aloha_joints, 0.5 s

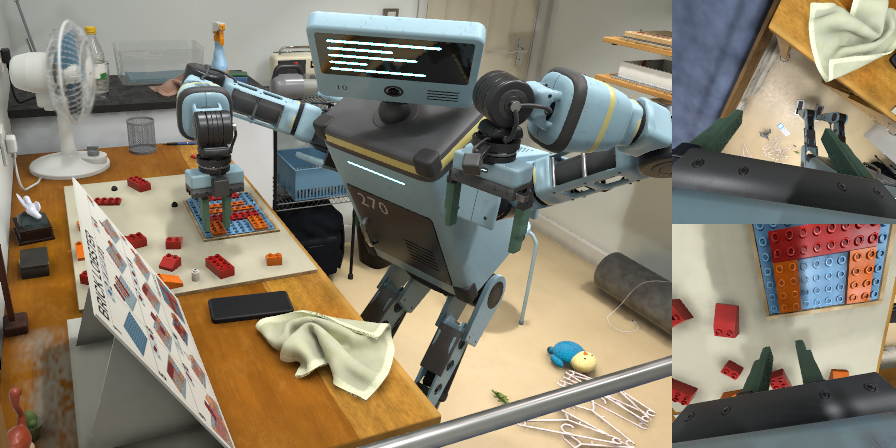R joints 143 42 -103 112 -72 86 -8, 461 -177 67, 0 1 -100, -97 25 0, 33. L joints 37 121 22 116 131 -100 34, 333 384 228, 0 0 -100, 0 -100 0, 110. Torso joints 380. Base. Camera 1119 872 645, -63 -65 -42, -73 68 5
[0.644, 2.111, 0.378, 2.025, 2.292, -1.744, 0.589, 1.00, 2.501, 0.725, -1.803, 1.949, -1.259, 1.501, -0.138, 0.30, 0.380, 0.000, 0.000, 0.000]

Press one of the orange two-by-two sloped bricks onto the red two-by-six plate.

[0.641, 2.117, 0.382, 2.027, 2.297, -1.741, 0.592, 1.00, 2.501, 0.730, -1.804, 1.951, -1.260, 1.501, -0.141, 0.30, 0.380, 0.022, 0.070, 0.093]
